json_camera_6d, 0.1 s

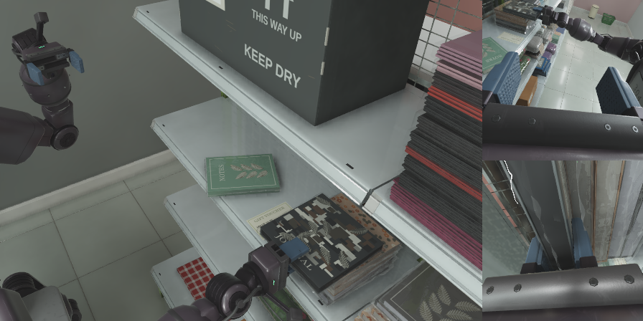R 117 188 872, 81 -37 45, 0 77 64, 24. L -451 -224 1056, 68 52 -52, -73 41 -56, 94. Camera 1788, 0 -77 -64
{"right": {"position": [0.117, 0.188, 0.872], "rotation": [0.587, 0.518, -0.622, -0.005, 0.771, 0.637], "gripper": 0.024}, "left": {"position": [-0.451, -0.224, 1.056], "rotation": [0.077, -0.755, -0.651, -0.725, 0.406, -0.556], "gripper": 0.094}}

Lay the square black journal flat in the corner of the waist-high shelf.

{"right": {"position": [0.117, 0.180, 0.867], "rotation": [0.587, 0.521, -0.620, -0.004, 0.768, 0.641], "gripper": 0.000}, "left": {"position": [-0.451, -0.224, 1.057], "rotation": [0.078, -0.755, -0.651, -0.725, 0.405, -0.557], "gripper": 0.094}}
